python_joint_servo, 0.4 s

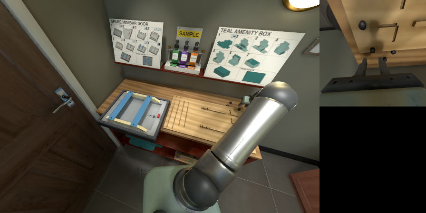R joints 52 52 -1 71 24 36 -48, 526 -543 70, 41 -15 -90, 35 94 0, 34. Torso joints 469. Base. Camera 10 145 698, 65 -4 -75, -6 -100 0
arm.servo_j([0.904, 0.916, -0.013, 1.248, 0.416, 0.630, -0.846])
arm.gripper.move(0.034)
torso.move(0.469)
base.move(0.000, 0.000, 0.000)

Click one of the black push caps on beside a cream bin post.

arm.servo_j([0.910, 0.955, 0.001, 1.252, 0.422, 0.587, -0.863])
